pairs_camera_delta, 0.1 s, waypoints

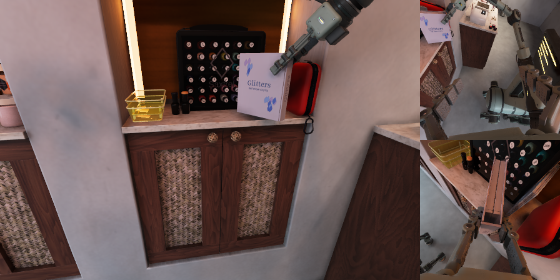R 195 -199 550, -50 46 74, 71 -27 65, 30. L -181 -196 170, 84 48 26, 32 -5 -95, 116. Camera 194, 0 -92 -39

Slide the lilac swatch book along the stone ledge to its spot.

R: position x=-40 y=-16 z=+37 rotation rx=+0.7 ry=-11.9 rz=-5.1 grip=-30 | L: position x=+0 y=+0 z=+0 rotation rx=+0.0 ry=+0.1 rz=+0.0
